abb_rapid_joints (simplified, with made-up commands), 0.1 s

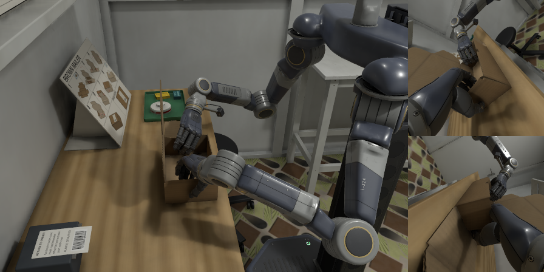R joints 55 33 -61 95 77 -71 -91, 505 -110 16, 53 27 -81, -11 96 24, 1, tips 11 39 123, 22 55 122, 4 54 120, -13 53 117, -28 82 109. L joints 51 48 -66 94 83 -71 -72, 505 102 46, 38 -22 -90, 4 98 -22, 40, tips 16 -19 123, 21 -75 125, 4 -74 125, -12 -71 122, -28 -73 109. Torso joints 553. Base. Camera 595 849 678, -14 -84 -53, -99 16 0
T_ROB_R: MoveAbsJ [54.8,32.7,-60.8,95.5,77.2,-71.4,-90.6], v10, fine, tool0;
T_ROB_R: g_MoveTo 1.0;
T_ROB_R: Set_thumb [10.6,38.9,123.3];
T_ROB_R: Set_index [21.8,55.2,121.7];
T_ROB_R: Set_middle [4.2,54.4,119.7];
T_ROB_R: Set_ring [-13.2,53.3,117.1];
T_ROB_R: Set_little [-28.0,82.4,109.5];
T_ROB_L: MoveAbsJ [50.9,47.6,-65.5,94.2,83.0,-70.9,-72.0], v10, fine, tool0;
T_ROB_L: g_MoveTo 40.3;
T_ROB_L: Set_thumb [15.5,-19.2,123.5];
T_ROB_L: Set_index [20.9,-75.4,125.4];
T_ROB_L: Set_middle [3.8,-73.7,125.0];
T_ROB_L: Set_ring [-12.3,-70.6,121.6];
T_ROB_L: Set_little [-27.9,-72.8,109.0];
Set_torso [552.7];
Set_base [0.0,0.0,0.0];

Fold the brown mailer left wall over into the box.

T_ROB_R: MoveAbsJ [54.6,32.5,-61.0,94.6,77.2,-71.3,-91.3], v40, fine, tool0;
T_ROB_R: g_MoveTo 0.0;
T_ROB_R: Set_thumb [14.1,45.3,121.7];
T_ROB_R: Set_index [20.9,50.8,119.5];
T_ROB_R: Set_middle [4.4,51.2,118.2];
T_ROB_R: Set_ring [-12.8,50.9,116.0];
T_ROB_R: Set_little [-27.3,82.6,109.4];
T_ROB_L: MoveAbsJ [52.5,45.7,-66.3,95.5,80.6,-69.1,-74.0], v80, fine, tool0;
T_ROB_L: g_MoveTo 32.4;
T_ROB_L: Set_thumb [15.5,-24.2,123.5];
T_ROB_L: Set_index [20.9,-69.4,124.4];
T_ROB_L: Set_middle [3.8,-71.7,125.0];
T_ROB_L: Set_ring [-12.3,-67.6,121.6];
T_ROB_L: Set_little [-27.9,-69.8,109.0];
